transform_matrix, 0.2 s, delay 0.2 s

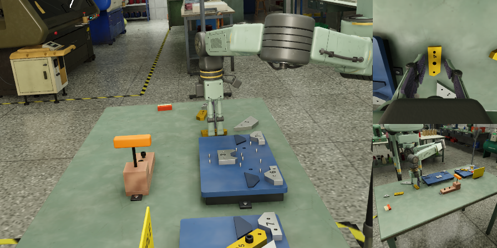R 622 -84 26, 0 0 -100, 14 -99 -1, 45. Base. Camera 632 1030 446, 6 -94 -34, -100 -4 -7
matrix: 0.990 0.141 -0.003 0.622 0.141 -0.990 0.005 -0.084 -0.003 -0.005 -1.000 0.026; gripper: 0.045
base: 0.000 0.000 0.000

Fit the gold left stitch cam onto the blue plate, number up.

matrix: 0.990 0.141 -0.002 0.622 0.141 -0.990 0.004 -0.084 -0.001 -0.004 -1.000 0.024; gripper: 0.017
